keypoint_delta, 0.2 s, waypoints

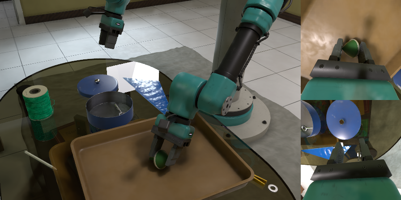R -171 440 1052, -27 92 -29, -55 10 83, 44. L 33 548 546, -35 83 -43, -79 -1 62, 43. Camera 592, 0 56 83, 100 0 0

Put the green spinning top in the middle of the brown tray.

R500500500 L499501500508500494492499506
